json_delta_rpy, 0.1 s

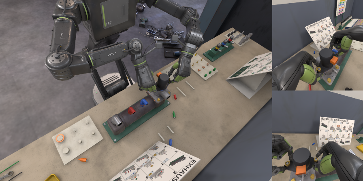R 520 -43 214, 21 38 -90, 88 -48 0, 9, tips 15 30 124, 15 65 126, 7 43 72, -9 40 62, -22 39 56. L 523 59 213, -21 -38 -90, -88 48 0, 9, tips 15 -30 124, 15 -64 125, 7 -43 71, -9 -40 63, -21 -39 56. Base. Camera 769 -378 821, -40 35 -85, 58 81 6

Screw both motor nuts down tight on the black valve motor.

{"right": {"position": {"x": 0.3, "y": 0.3, "z": -0.3}, "rotation": {"roll": -0.1, "pitch": 0.0, "yaw": 8.6}, "ring": {"ring_x": 0.0, "ring_y": 0.0, "ring_z": 1.0}}, "left": {"position": {"x": -0.6, "y": -0.1, "z": 0.0}, "rotation": {"roll": -0.1, "pitch": -0.2, "yaw": 8.6}, "grip": 0.10, "little": {"little_x": -0.7, "little_y": -0.4, "little_z": 1.1}}}
